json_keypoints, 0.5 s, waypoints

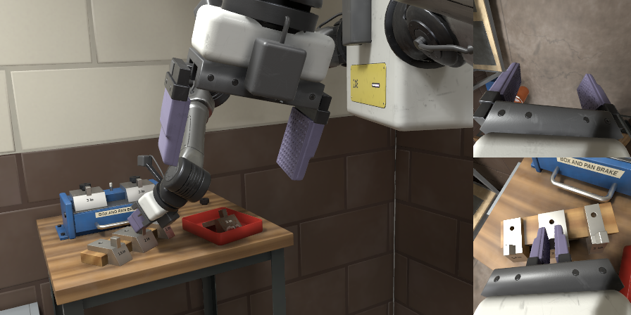R 547 -152 61, 69 -40 -60, -50 -87 0, 12. L 328 452 310, 28 -16 -95, -93 -30 -23, 94. Base. Camera 327 812 371, 0 -98 -18, -100 1 -5
{"right": {"points": [463.7, -104.3, 133.1, 554.8, -138.3, 60.9, 539.0, -165.9, 61.0]}, "left": {"points": [293.7, 470.8, 423.4, 274.9, 434.7, 297.0, 380.6, 468.5, 322.9]}, "base": [0.0, 0.0, 0.000]}

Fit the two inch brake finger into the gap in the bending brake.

{"right": {"points": [462.2, -104.9, 164.3, 550.1, -144.6, 92.2, 540.0, -161.9, 92.2]}, "left": {"points": [293.8, 470.9, 423.4, 274.9, 434.7, 297.0, 380.6, 468.5, 322.9]}, "base": [-0.1, 0.1, 0.000]}
